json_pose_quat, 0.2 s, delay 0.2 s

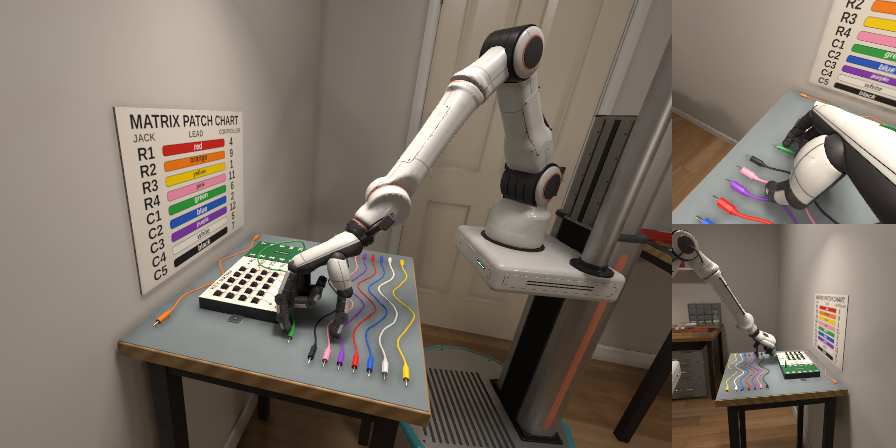R 617 375 24, -1 42 -91, 100 -1 -1, 47, tips 21 20 176, 21 113 178, 9 62 105, -14 57 94, -30 55 85. Base. Camera 587 861 413, 0 -94 -34, -100 -3 9
{"arm": {"position": [0.617, 0.375, 0.024], "rotation": [0.156, -0.696, -0.685, -0.149], "gripper": 0.047, "thumb": [0.021, 0.020, 0.176], "index": [0.021, 0.113, 0.178], "middle": [0.009, 0.062, 0.105], "ring": [-0.014, 0.057, 0.094], "little": [-0.030, 0.055, 0.085]}, "base": [0.000, 0.000, 0.000]}

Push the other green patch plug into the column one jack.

{"arm": {"position": [0.592, 0.375, 0.020], "rotation": [0.157, -0.696, -0.685, -0.149], "index": [0.021, 0.112, 0.178], "ring": [-0.014, 0.057, 0.093], "little": [-0.030, 0.056, 0.084]}}
